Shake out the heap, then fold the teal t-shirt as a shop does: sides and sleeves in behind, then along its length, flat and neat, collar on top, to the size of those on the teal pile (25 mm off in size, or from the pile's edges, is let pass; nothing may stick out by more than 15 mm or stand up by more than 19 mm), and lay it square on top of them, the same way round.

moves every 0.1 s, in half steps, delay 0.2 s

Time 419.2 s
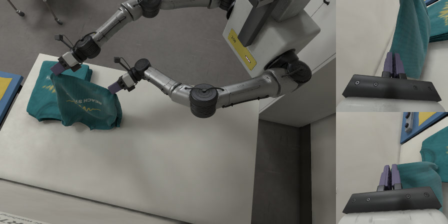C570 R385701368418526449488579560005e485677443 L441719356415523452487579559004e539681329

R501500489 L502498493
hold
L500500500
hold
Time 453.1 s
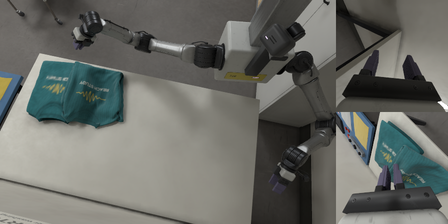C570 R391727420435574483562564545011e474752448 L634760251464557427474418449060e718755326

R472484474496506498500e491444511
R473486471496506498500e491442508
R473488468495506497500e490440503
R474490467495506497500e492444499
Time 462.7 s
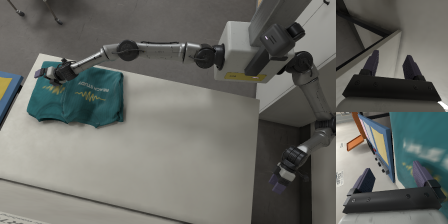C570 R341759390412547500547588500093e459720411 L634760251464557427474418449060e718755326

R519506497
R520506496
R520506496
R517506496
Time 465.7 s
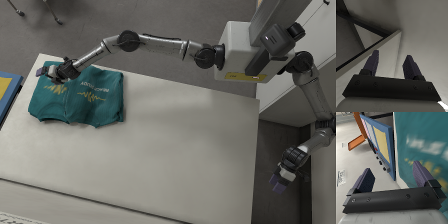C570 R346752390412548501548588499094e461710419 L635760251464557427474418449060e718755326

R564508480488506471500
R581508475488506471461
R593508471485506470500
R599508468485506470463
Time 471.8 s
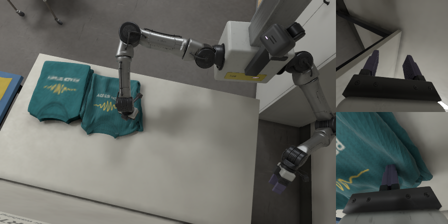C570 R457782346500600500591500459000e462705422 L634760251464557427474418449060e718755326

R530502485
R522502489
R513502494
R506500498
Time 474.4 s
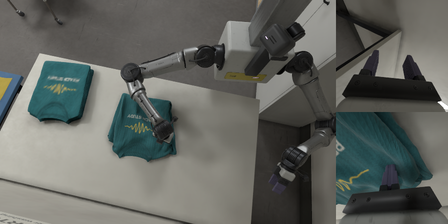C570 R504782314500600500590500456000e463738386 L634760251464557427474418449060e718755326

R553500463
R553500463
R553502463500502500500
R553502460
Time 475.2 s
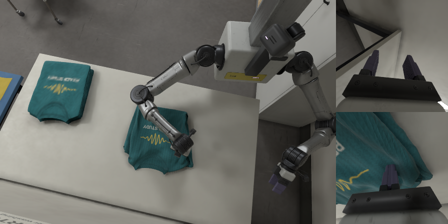C570 R526782298500600500589500455000e475750362 L634760251464557426474418449060e718755326

R554500462
R554502462e535492452
R553500463499502498500e534482453
R550500463e538490455
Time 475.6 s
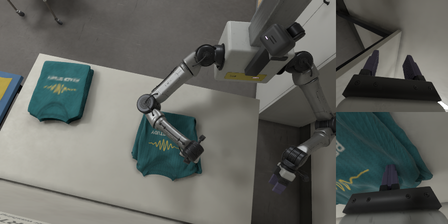C570 R537782290500600500589500454000e484753351 L634760251464557427474418449060e718755326

R553500463
R554502462500502500500
R554500462
R553500463
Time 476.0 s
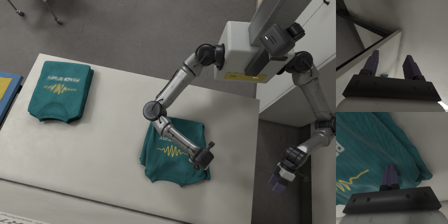C570 R548782282500600500588500453000e492751341 L634760251464557427474418449060e718756326

R553500463
R553500463
R553502463500502500500
R553502463
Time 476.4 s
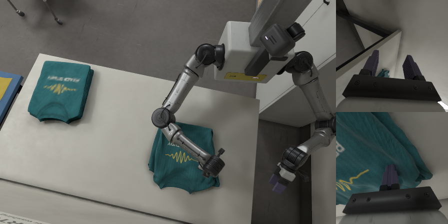C570 R560782274500600500588500452000e503751333 L634760251464557427474418449060e718756326

R553500463
R553500463497502500500
R553500463
R553500463
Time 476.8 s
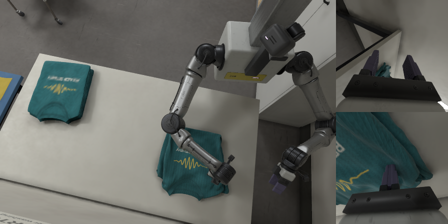C570 R571782266500600500587500451000e515750326 L634760251464557426474418449060e718756326

R553500460
R553500463
R548500467500502500500
R541500471
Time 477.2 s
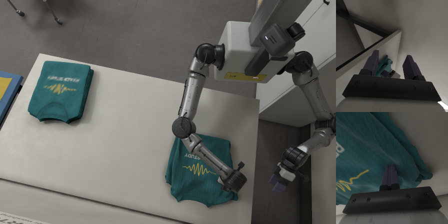C570 R582782258500600500587500450000e528748320 L634760251464557427474418449060e718756326

R527502479
R517500489
R508500494
hold
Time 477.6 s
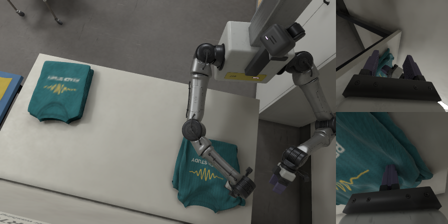C570 R589782252500600500586500450000e540746317 L634760251464557426474418449060e718756326

hold
hold
R500472500500500500514e496484498
R500446500500500500520e493468495
R500440500e495466494
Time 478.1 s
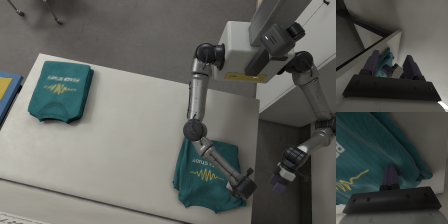C570 R590782252500600500586500450000e541745316 L634760251464557427474418449060e718756326

R500454500
R500474500
hold
hold
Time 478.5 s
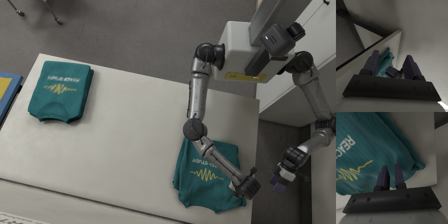C570 R590771252500600500586500450020e540739315 L634760251464557427474418449060e718755326

hold
hold
R504500499 L506500500 B500500498
R513500497500498500500 L513500502500498500500 B500500495
R521500497500496500500 L521500503500496500500 B500500491
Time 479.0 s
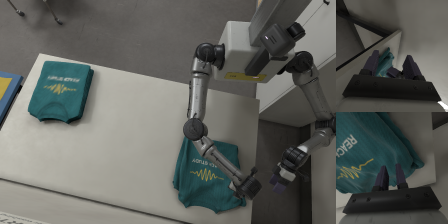C570 R590770252500600500586500450020e540738315 L634760251464557427474418449060e718755326

R529500497500494500500 L529500504500494500500 B500500487
R534500497500494500500 L535500504500494500500 B500500484
R540500495500494500500 L539500506500492500500 B500500482
R544500494500492500500 L545500506500492500500 B500500480
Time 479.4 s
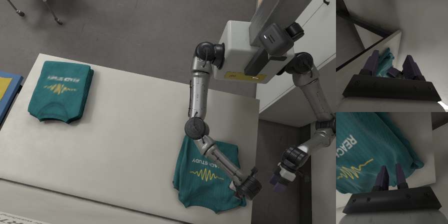C570 R590770252500600500586500450020e542738316 L635760251464557426474418449060e719755325

R547500494499490498500 L548500507500492500500 B500500479
R550500494499492498500 L549500508500492500500e534490521 B500500478
R549500495500492500500 L549500508500492500500e538488523 B500500478
R547500494500492500500 L546500508500492500500 B500500479
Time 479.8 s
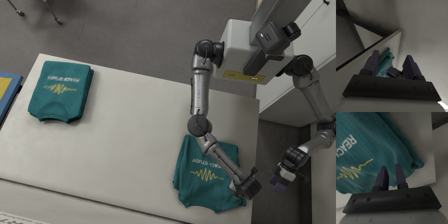C570 R590770252501600500586499450020e545736319 L635760251464557427474418449060e720755323

R543500495500492500500 L544500505500492500500 B500500480
R539498496500492500500 L539500506500492500500 B500500482
R533498496500494500500 L532500504500494500500 B500500485
R526500496498496501500 L525500505500496500500 B500500488
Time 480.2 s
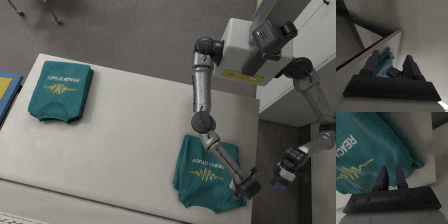C570 R590770252500600500586500449020e549734322 L634760251463557427474418449060e721754321

R519500497 L518500503500496500500 B500500492
R510500499500498500500 L511500501 B500500495
hold
L500500500
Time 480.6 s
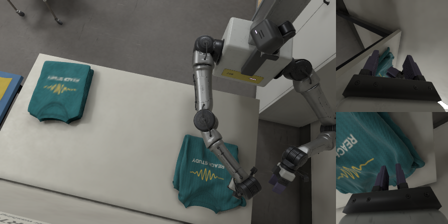C570 R590770252500600500586500449020e552733324 L634760251464557426474418449060e722753320

hold
hold
R490498501498494501504 L495498497503498500500
R477494501497486503505 L489496493506496500503
R459488501495476504500 L480494488508494501500
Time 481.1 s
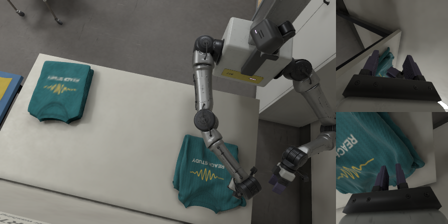C570 R589770252500600500586500450020e552733324 L634760251464557427474418449060e722753320

R446484499493468504504 L473496484511492501496
R441484498491464505500 L469496482514492501500
R441484498491464508503 L469496485516490500491
R443486498492464506500 L469496485516490500500
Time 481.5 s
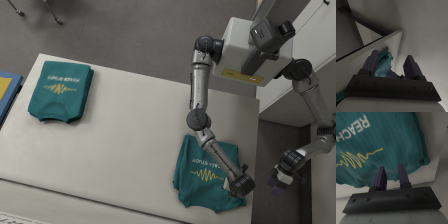C570 R580767252498600495595500467029e544733325 L629759248467562429478422442063e716753316

R445488497491462505504 L467498483514490501495
R445490497491462505500 L467498483514490501500
R445492497492464506504 L467498483514492501500
R445494494492464506500 L467500483514492501500
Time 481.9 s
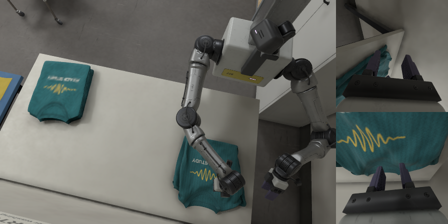C570 R568764251496599487600504495036e532733327 L623758244471570434482429432053e706753310

R447494493492464506500 L469500485514490501497
R448496494492464509500e458490512 L466500485514490501507
R448498494493464511503 L463500484513490500500
R448500492493464511500 L463504484513490500500
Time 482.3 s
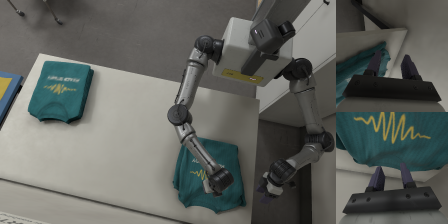C570 R558763250495598481598508518040e522733330 L616758241474576440487436425050e696752305

R450500490492466512500 L464502486513490500500
R450500490493466514500 L464506486514490501500
R451500489493466514504 L463506484514490501500
R448500489493466514500 L463508484513490500500
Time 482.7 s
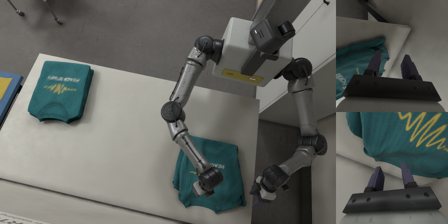C570 R546763249493596473587519545043e514732333 L608759238479582447494445417050e685750301

R450500488493464514500 L460510484513490500500
R451502486495464512500 L459512485513488500500
R454502486495466512500 L460512487513488500500
R460502487493470511500 L464512489513490500500
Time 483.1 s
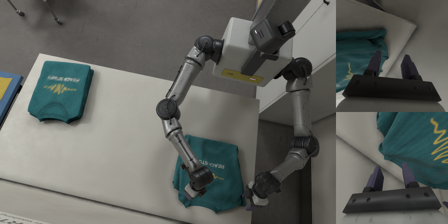C570 R535763246491594467570530565047e508731336 L599761234483587454500453411050e673748299

R467502489493474511503 L470510489511492501500
R475502492497480508500 L478508493
R485502495498488504500 L486504496503498500500
R495502497498494501500 L495502497
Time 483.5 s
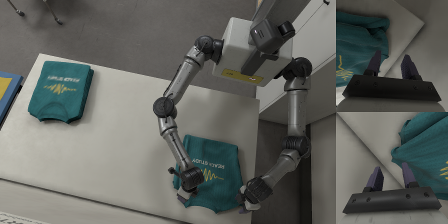C570 R527764243491592461552538577047e504731338 L592763232486591461507462408050e661745298

hold
L500500500500500500500
hold
hold
hold
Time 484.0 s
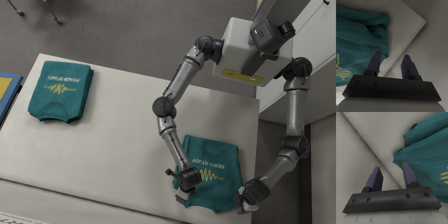C570 R526764243492591460548539579050e504731338 L591764231486591462507462408050e659744298

R499502496503500500503 L499502496504496499497
R500506487507498499493 L495504491506494498490
R499516477513496500500 L491512484510490497500
R497526471517494499488 L493522480513486494500
R499534477519494497500 L493530482516484494489
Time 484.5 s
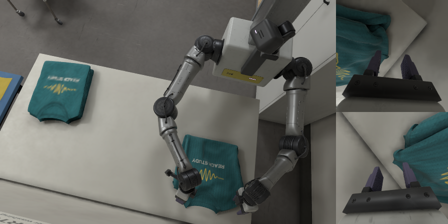C570 R525765242492592462548537580050e506731337 L590764231487592464509465407050e657743298

R500538487517494499500 L495536491516484494494
R499542496511496501500 L497544497512488495500
R500542500506498500500 L500544500507494496500
R500540503 L501542502
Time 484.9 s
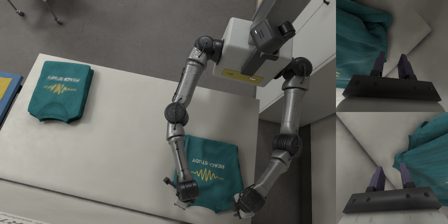C570 R525771237495597474545525586038e519730330 L589770227494596473518475405034e646739299

R500534500 L498538501500498500500
R500522500 L500530500
R502514499 L500518500
hold
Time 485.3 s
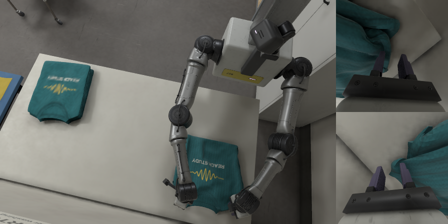C570 R525780237495597477544523587038e523734329 L589779227497597477521478405034e643742300

hold
hold
R500502500500500500494 L500502500500500500495
hold
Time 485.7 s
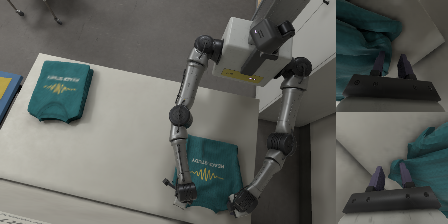C570 R525781237495597477544523587038e523734329 L589782227497597476521477405034e643743300

R500502500
L500502500500500500505
hold
L500500500
R500502500500500500495 L500500500500500500495
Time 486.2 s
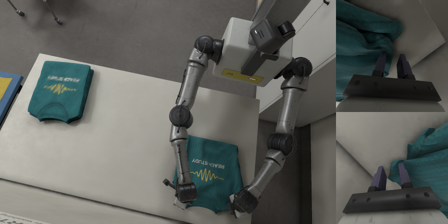C570 R525782237495597477544523587032e523735329 L589782227497597476521478405029e643743300

hold
L500502500
hold
R500502500500500500494 L500502500500500500495
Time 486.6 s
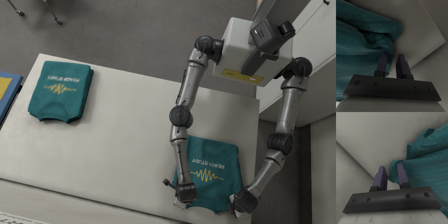C570 R525782237495597477544523587027e524735329 L589782227497597476521478405024e643743301

hold
R500502500500500500495 L500502500500502500495
hold
R500502500
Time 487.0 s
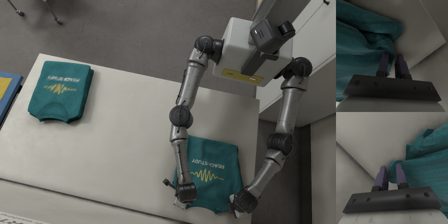C570 R525782237495597477544523587017e524735329 L589782227497597477521478405015e643743301

R500502500498500501494 L502502499500498500495
hold
R500502500
hold
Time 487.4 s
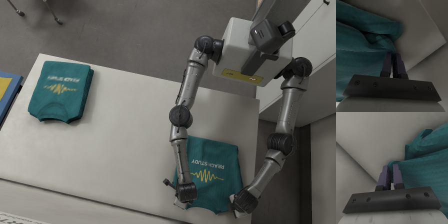C570 R525782237494597477544524587010e523735329 L589783227497597477521478405009e643743301

R500502500500500500497 L500500500500502500497
L500502500
R500502500 L500502500500500500504
hold
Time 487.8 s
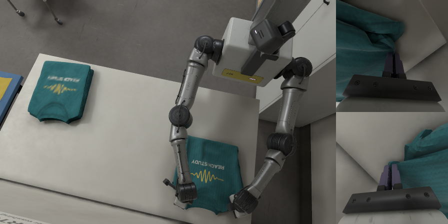C570 R525782237494597477544524587005e523735330 L589782227497597477521478405003e643743301

hold
R500502500500500500495 L500502500499500498495
hold
hold
hold
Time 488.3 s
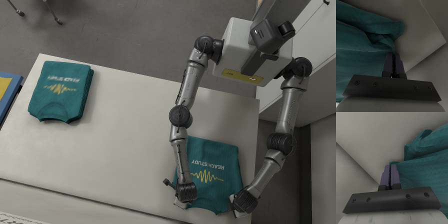C570 R525783237494597477544524587002e523735330 L589783227497597476521477405004e642743301

hold
hold
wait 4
R501496502499498498500 L501496502498502501500
R501486502497496500500 L501486504496506501500
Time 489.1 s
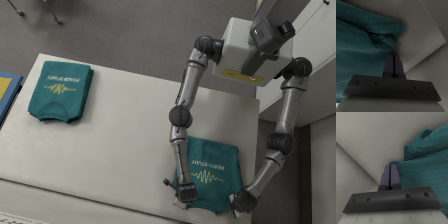C570 R525783237494597476544524587002e523735330 L589783227497597476521477405002e642743301

R501474504494496502500e468490512 L501474507493512498500
R501462507491494505500e453484519 L499462508490518498500
R499458508490492506500 L498456507489518499500
R499458508490492503500 L498458507489518499500
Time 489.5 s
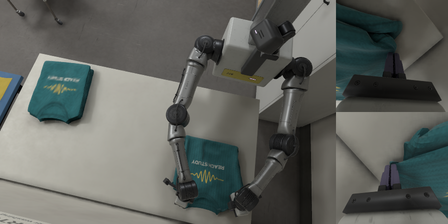C570 R525779238494596473541527587002e519734331 L589779228496596472514473405002e646744300

R502462506491492502500 L501462507490518498500
R502466506493494504500 L501468507492514499500
R501476504494496502500 L501478504494510500500
R500486503496498501500 L500486503496506498500
